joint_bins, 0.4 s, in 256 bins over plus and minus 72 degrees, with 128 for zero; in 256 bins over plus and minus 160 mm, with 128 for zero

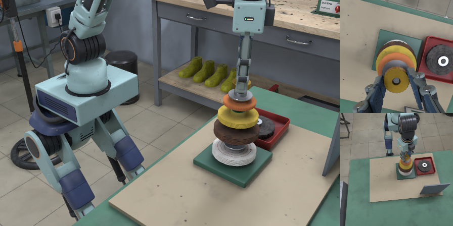R joints 6 27 11 65 -5 88 154, 577 4 252, 1 1 -100, -49 87 0, 40. Torso joints 289. Base. Camera 922 -691 630, -53 67 -53, 78 62 0

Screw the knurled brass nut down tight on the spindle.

128 128 128 128 128 128 128 94 128 128 128 128
